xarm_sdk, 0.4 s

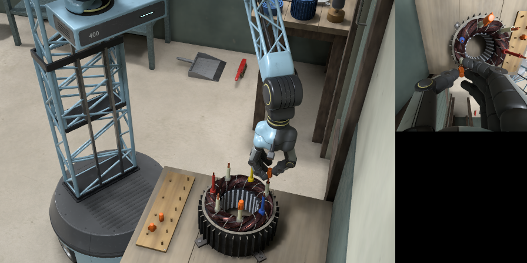R 828 119 1063, 0 0 -100, -83 -55 0, 9, tips 0 -16 176, 30 11 177, 0 17 178, -30 10 177. Base. Camera 1484 -677 2140, -57 46 -68, 62 78 1
arm.set_servo_cartesian([827.7, 118.7, 1062.6, 179.8, -0.2, -56.3])
arm.set_gripper_position(52)
arm.move_thumb(0.0, -16.2, 175.5)
arm.move_index(30.3, 10.7, 176.9)
arm.move_middle(0.0, 16.5, 178.5)
arm.move_ring(-30.3, 10.4, 176.9)
base.move(0.0, 0.0, 0.0)

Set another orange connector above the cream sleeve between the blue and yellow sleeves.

arm.set_servo_cartesian([827.8, 119.0, 1060.6, 179.9, -0.2, -56.3])
arm.set_gripper_position(0)
arm.move_thumb(0.0, -13.2, 174.5)
arm.move_index(30.3, 11.7, 176.9)
arm.move_middle(0.0, 10.0, 175.7)
arm.move_ring(-30.3, 11.4, 176.9)
base.move(0.1, 0.0, 0.0)
